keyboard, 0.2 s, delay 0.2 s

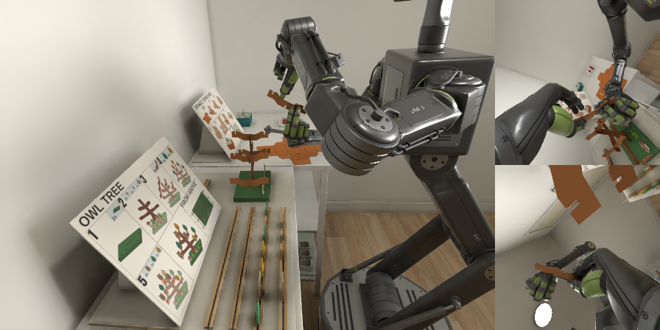R 126 231 819, 11 -93 -35, -30 31 -90, 0, tips 14 40 124, 24 53 126, 5 54 125, -10 43 56, -22 41 51. L 95 177 817, -31 88 36, -34 25 -91, 16, tips 15 -31 124, 24 -62 125, 6 -62 125, -10 -40 66, -22 -39 60. Base. Camera 554, -3 44 90, 100 7 0

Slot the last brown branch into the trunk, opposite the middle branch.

L> a2 f6 w3
